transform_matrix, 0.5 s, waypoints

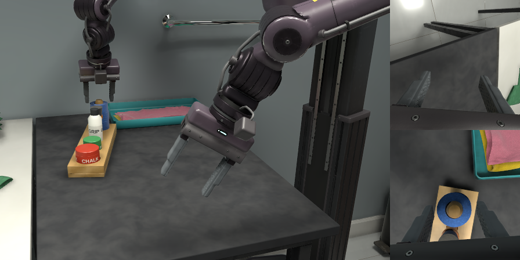R 426 -468 131, -12 -32 -94, -93 36 -1, 61. L 589 155 161, 39 -30 -87, 70 -52 49, 70. Base. Camera 999 654 487, -61 -71 -35, -77 64 2
right matrix: -0.340 -0.933 -0.119 0.426 -0.875 0.360 -0.323 -0.468 0.344 -0.005 -0.939 0.131; gripper: 0.061
left matrix: 0.603 0.695 0.391 0.589 0.798 -0.525 -0.297 0.155 -0.001 0.491 -0.871 0.161; gripper: 0.070
base: 0.000 0.000 0.000

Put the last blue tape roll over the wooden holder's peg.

right matrix: -0.337 -0.933 -0.122 0.382 -0.874 0.359 -0.328 -0.419 0.350 -0.004 -0.937 0.184; gripper: 0.075
left matrix: 0.604 0.692 0.396 0.589 0.797 -0.523 -0.301 0.156 -0.001 0.498 -0.867 0.161
